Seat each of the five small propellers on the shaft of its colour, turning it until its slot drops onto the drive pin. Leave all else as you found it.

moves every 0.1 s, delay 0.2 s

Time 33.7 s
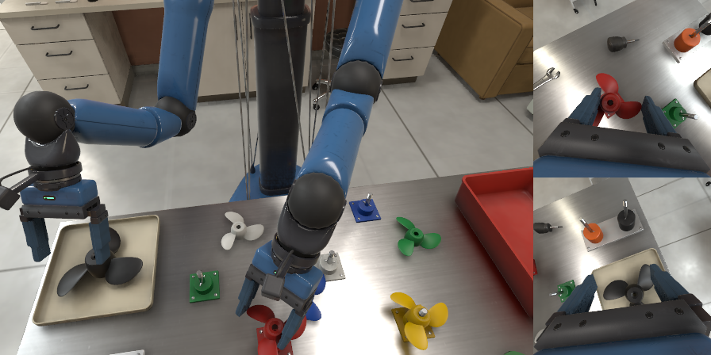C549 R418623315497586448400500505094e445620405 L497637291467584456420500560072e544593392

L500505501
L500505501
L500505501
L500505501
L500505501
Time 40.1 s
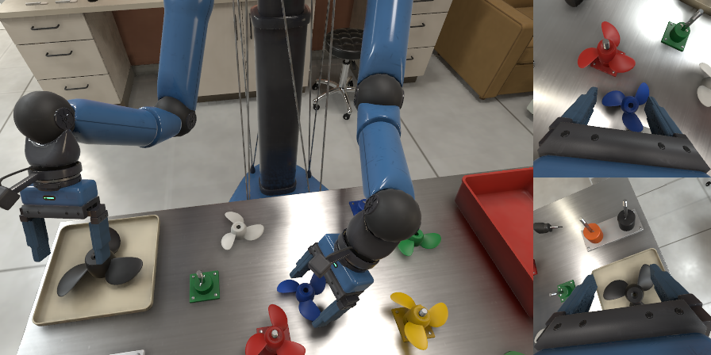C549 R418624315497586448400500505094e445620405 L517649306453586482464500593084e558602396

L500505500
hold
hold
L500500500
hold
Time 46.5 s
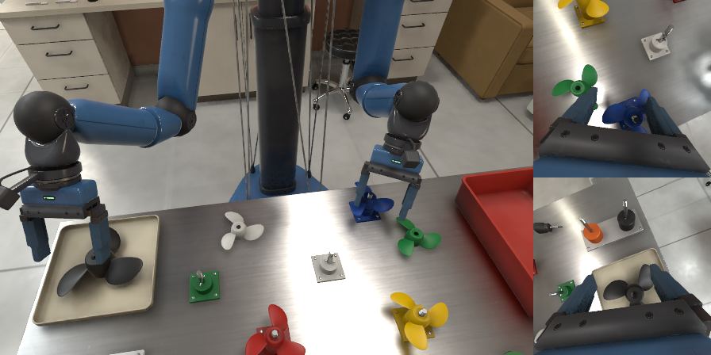C549 R418623315497586448400500505094e445620405 L560644350481587454408500539084e570631447

L515500492
L517500496
L517500500
L516500505
L514499510
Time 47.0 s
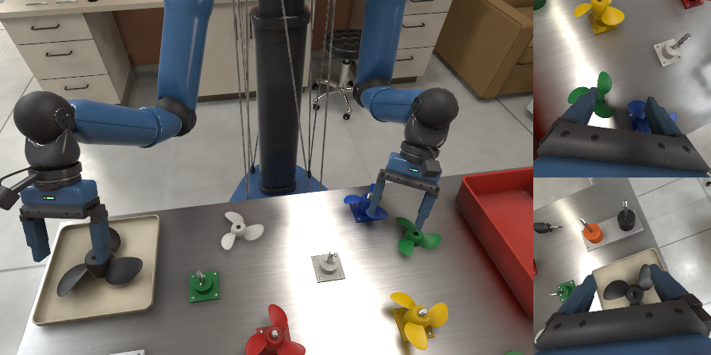C549 R418624315497586448400500505094e445620405 L568644346481587454408500539084e572631444

L511500514500500500500
L508501516
L506499517
L506498518
L507488513
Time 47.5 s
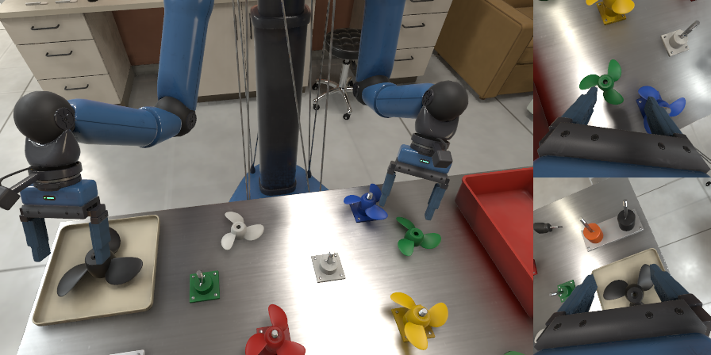C549 R418623315498586448400500505094e445620405 L573644354481587454408500539084e573632450

L508479507
L506482502
L503492501
L501497500
hold
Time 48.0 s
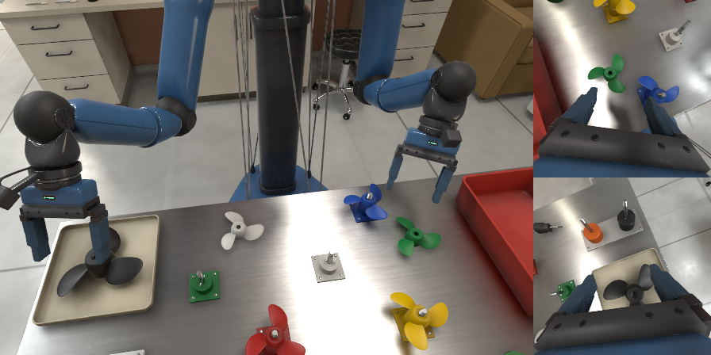C549 R418624315497586448400500505094e445620405 L576637358481587454408500539084e573632449

hold
hold
L503501490499496501500
L507504480499491501500
L510509471498487501500
L511513466497485501500
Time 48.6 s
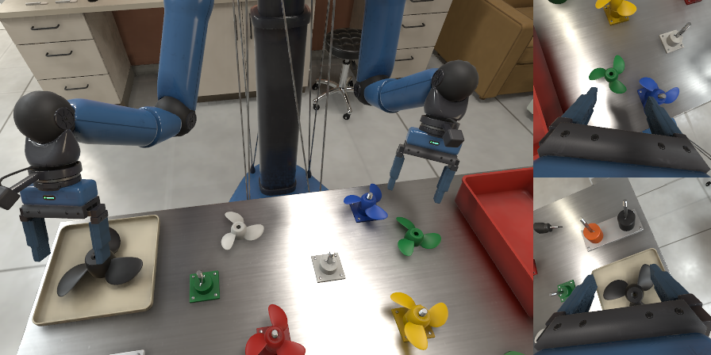C549 R418623315497586448400500505094e445620405 L577637355482586452406500535084e574631447

L510512469497486500500
L508510476498489500500
L505506486498493500500
L502502494
L500500498
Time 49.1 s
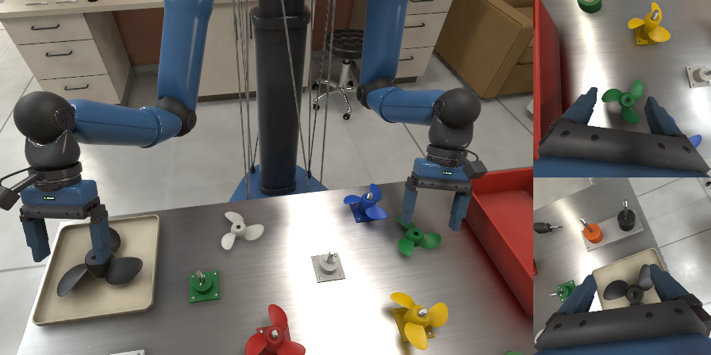C549 R418624315497586448400500505094e445620405 L583643340493584447401499512084e574630441

hold
hold
L499507501
L499514501
L499515501
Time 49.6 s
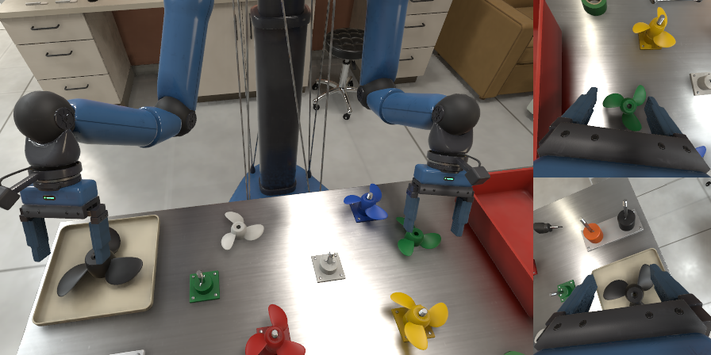C549 R418624315497586448400500505094e445620405 L583645339494584446401500511084e574630442

L500514501
L500511500
L500508500500500500482
L500505500
L500503501
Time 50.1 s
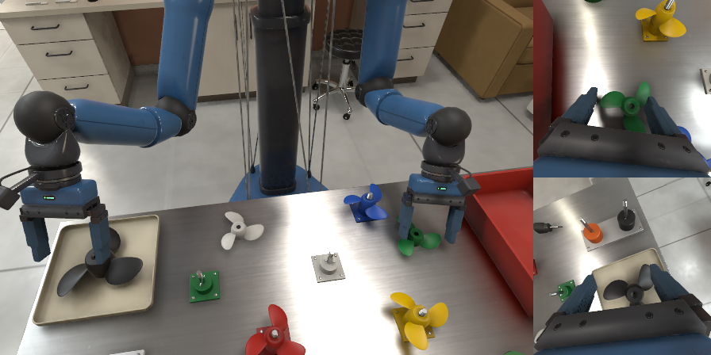C549 R418623315497586448400500505094e445620405 L582652339494584446401500511084e573631444

hold
hold
hold
hold
L500500500500500500492
hold
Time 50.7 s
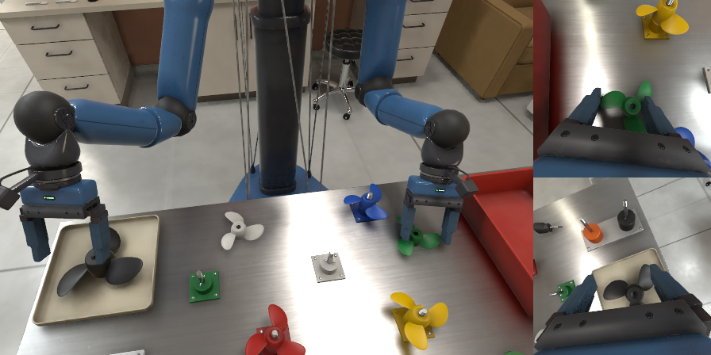C549 R418623315497586448400500505094e445620405 L582652339494584446401500511072e573631445

hold
L494490499500501500500
L487478497499503500500
L480468495498506500500
L473463493497508501500
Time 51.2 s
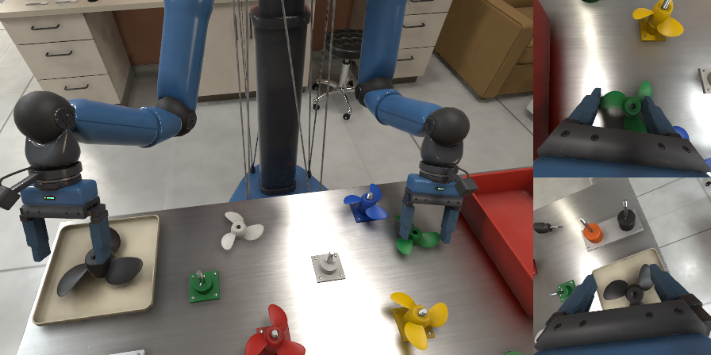C549 R418623315497586448400500505094e445620405 L580648338493583445401500513072e573631443

L465466492497508501500
L458474490497509501500
L454485489497509501500
L451494489497509501500
L450498489497509502500
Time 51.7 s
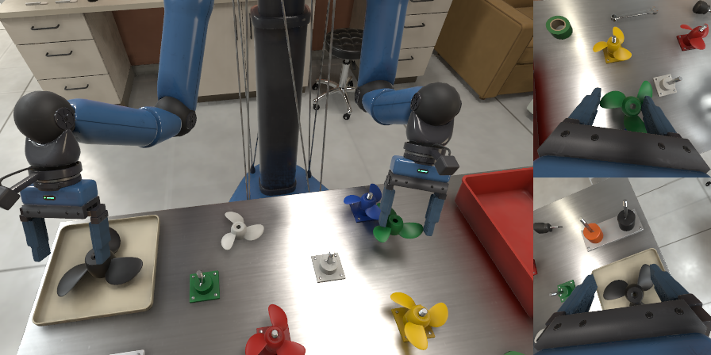C549 R418623315497586448400500505094e445620405 L560633333483580443404500528072e570628435

L451499489497508502500
L451499489497508502500
L450499488497509501500
L451500488499509501500
L451500489501509500500
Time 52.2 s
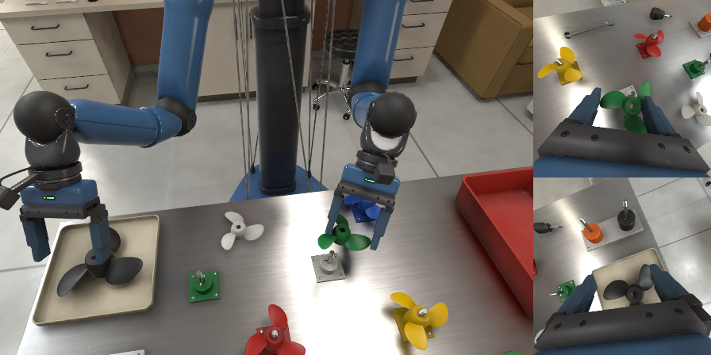C549 R418623315497586448400500505094e445620405 L532632326472577442410500544072e563626429

L452499489502508499500
L452499489502508499500
L452500489502508499500
L452500489502509498500
L452499489502509498500
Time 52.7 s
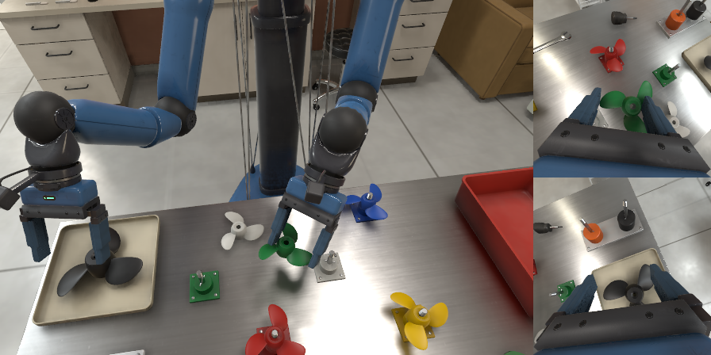C549 R418624315497586448400500505094e445620405 L505633320465579450418500557072e552619417

L452499488503508498500
L453500488503508498500
L454499489502508498500
L459499491501507499500
L467500493501505499500
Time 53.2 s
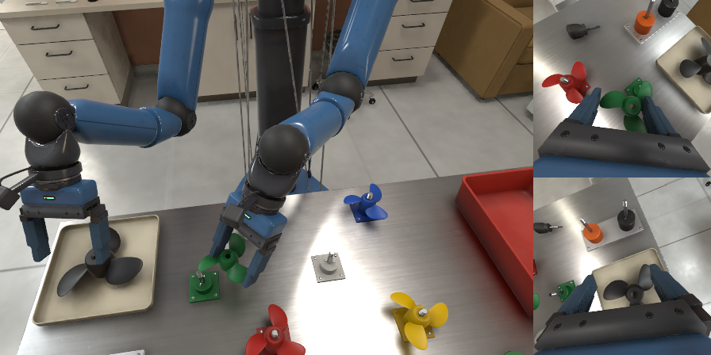C549 R418624315497586448400500505094e445620405 L479633313461583460428500570072e539604404

L482502496
L496504498
L501504500
hold
L501500500
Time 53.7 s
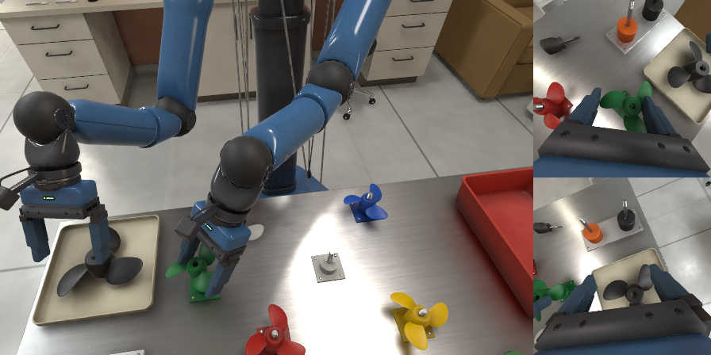C549 R418624315497586448400500505094e445620405 L469634311460584463431500573072e533598401

hold
hold
hold
hold
L500501500
L500502500
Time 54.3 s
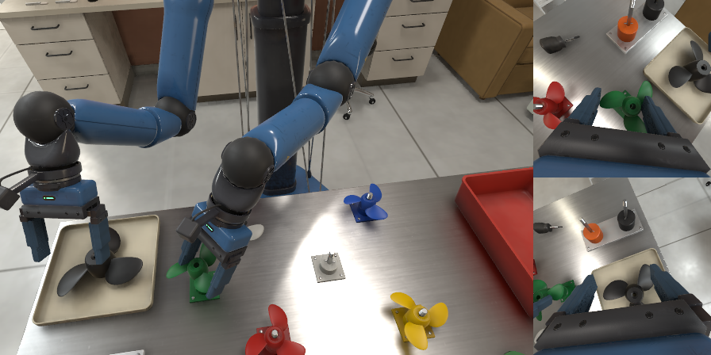C549 R418624315497586448400500505094e445620405 L470635311460584463431500573072e533598401

L500503500
L500505500
L500505500
L500504500
L500506500
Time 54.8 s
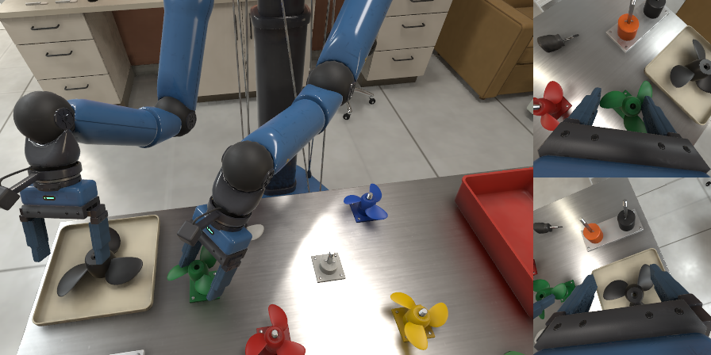C549 R418623315497586448400500505094e445620405 L469636311460584463432500573072e533598401

L501506501
L501505500
L500506500
L500505500
L500505500
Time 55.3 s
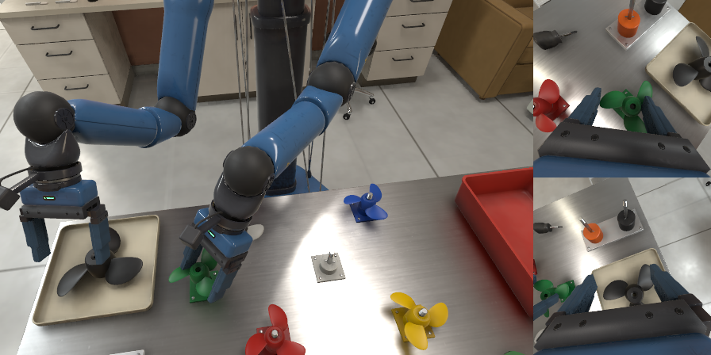C549 R418624315498586448400500505094e445620405 L470640311460584463431500573072e534598401

L500505500
L500505500
L500505500
L500505500500500500512
L500505500
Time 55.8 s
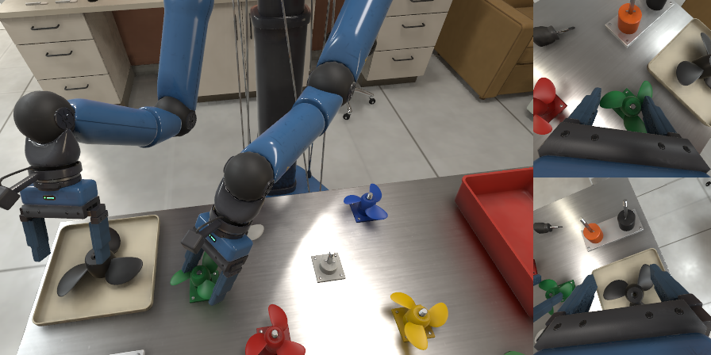C549 R418623315497586448400500505094e445620405 L469643311460584463431500573072e534598401

L500503500
hold
hold
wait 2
L499498498500497500500
L498497495500493500500
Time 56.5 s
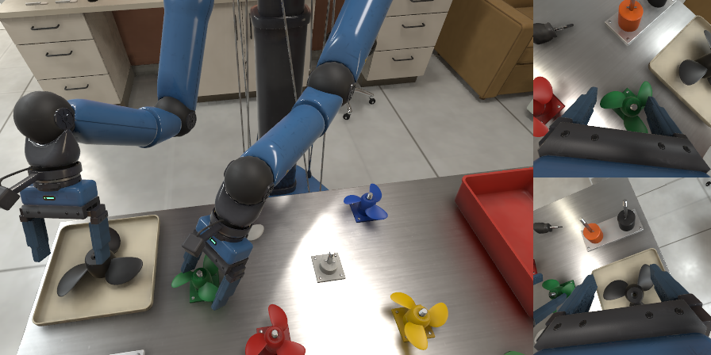C549 R418624315497586448400500505094e445620405 L469644311460584463431500573084e534599401

L496497491
L495499486
L499500484
L503500484
L508500485
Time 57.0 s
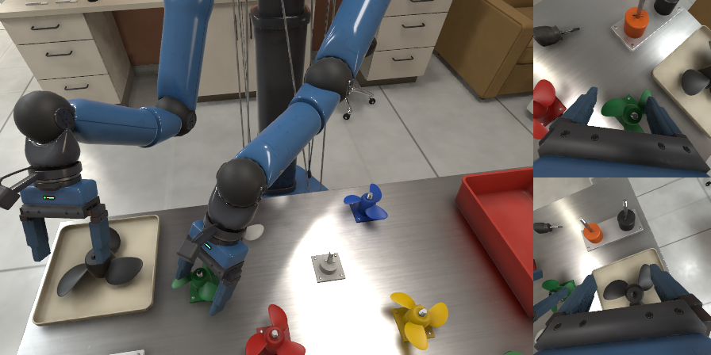C549 R418623315497586448400500505094e445620405 L468644306463584460427500568084e531591397

L512499487
L514499490
L515499494
L517500500
L517500504
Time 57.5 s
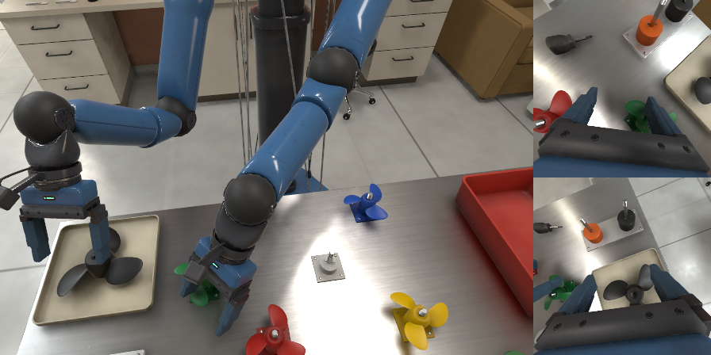C549 R418624315497586448400500505094e445620405 L473644299463584460427500568084e533587393

L515500508
L513500511
L511500514
L509498515
L506490513
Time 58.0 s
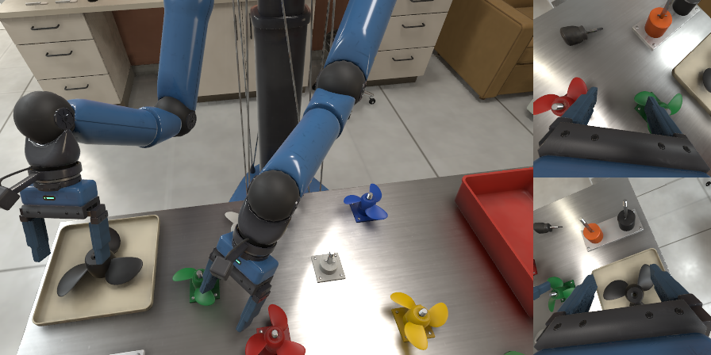C549 R418624315498586448400500505094e445620405 L482644303463584460427500568084e539599399

L502482510
L499484511
L498492513
L498496510
L499496504
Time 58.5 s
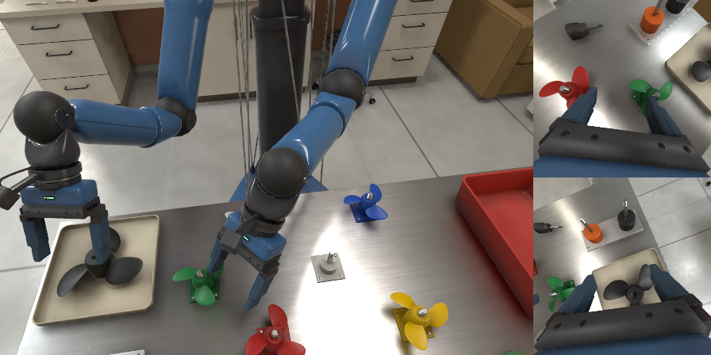C549 R418623315498586448400500505094e445620405 L483638310463584460427500568084e541605404

L500497501
hold
hold
hold
L499500513501502499500
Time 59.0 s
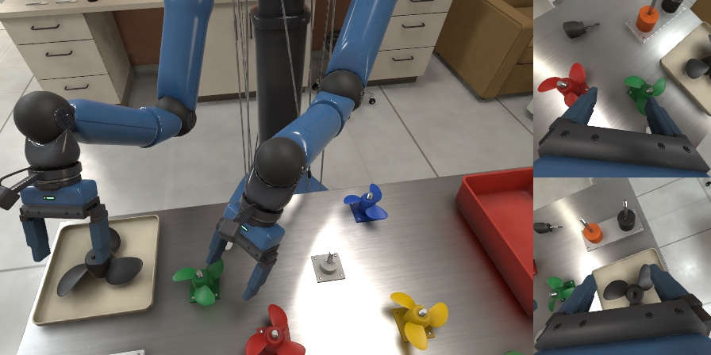C549 R418624315497586448400500505094e445620405 L483636311463584460427500568084e540605404

L498502527502505499500
L496506541502508498500
L495508550502510497500
L495511553503510496500
L495512552503510496500
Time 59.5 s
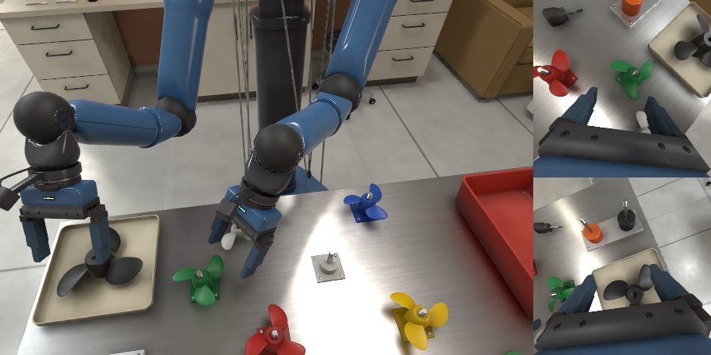C549 R418624315498586448400500505094e445620405 L481639328461586467435500576084e542613413

L496510544503509497500
L497508534502507498500
L498505520501504499500
L500502509
hold
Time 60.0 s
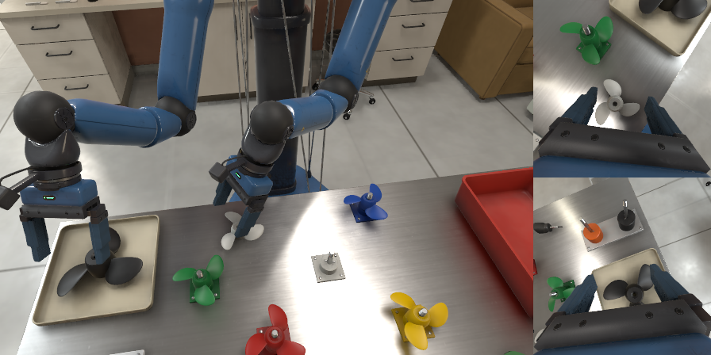C549 R418623315498586448400500505094e445620405 L479643349462589475446500584084e544620425

hold
L499500500
hold
hold
hold
L500507500
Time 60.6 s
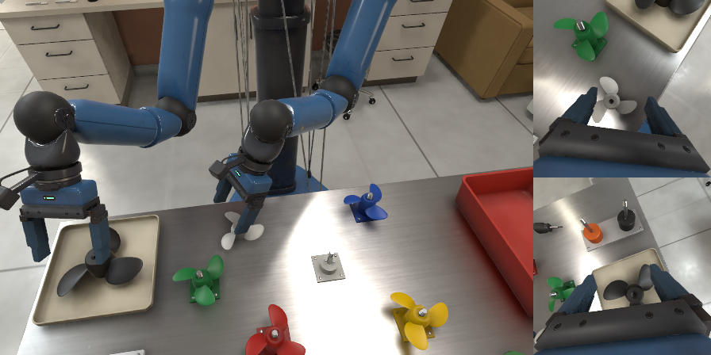C549 R418623315497586448400500505094e445620405 L479644349462589475446500584084e544620425

L500513500
L500515501
L500514501
L500512501
L500509500500500500482
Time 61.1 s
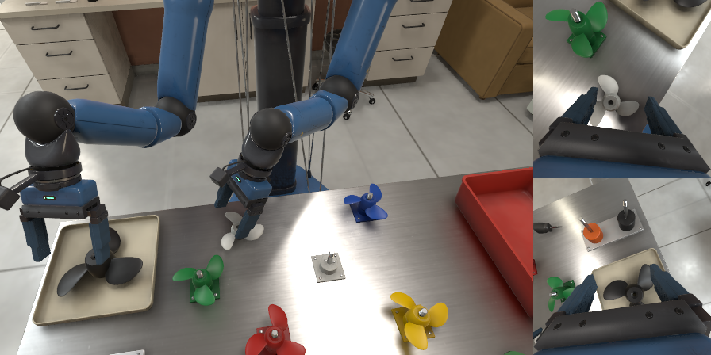C549 R418624315497586448400500505094e445620405 L479650349462589475446500584084e545621426

L500505500
hold
hold
L500500500
hold
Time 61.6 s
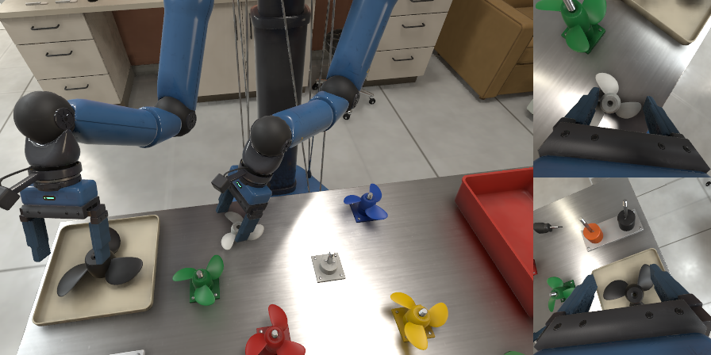C549 R418624315497586448400500505094e445620405 L479652349462589475446500584072e546622427

hold
L500500500501500500492
hold
L500500500500500500500
hold
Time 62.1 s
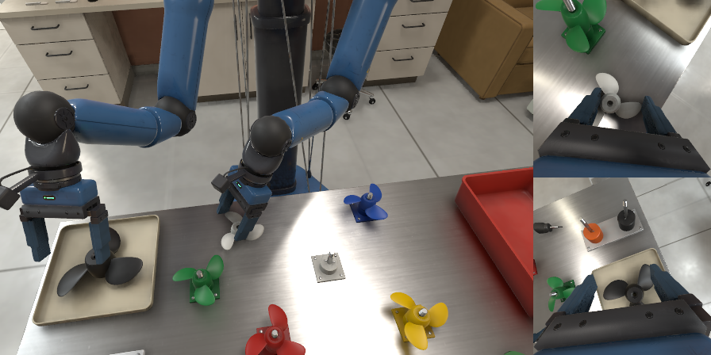C549 R418623315497586448400500505094e445620405 L479652349462589476446500584072e545622427

hold
L509494496500498500500
L518487491500496500500
L527479485500493500500
L534475482500491500500
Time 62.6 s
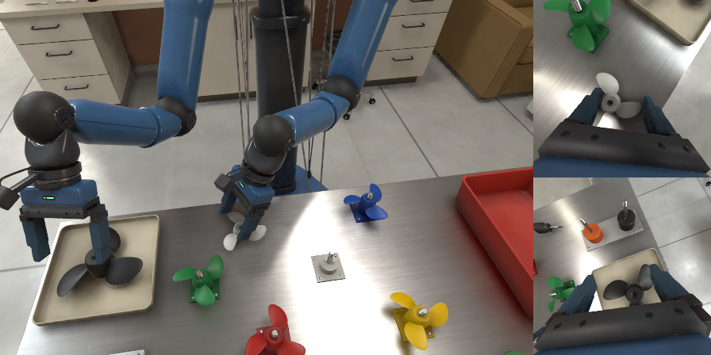C549 R418624315498586448400500505094e445620405 L482651348462589475445500583072e546622427

L537473481500490500500
L537474481500489499500
L538478480500489499500
L539482479500490500500
L541487478500490500500
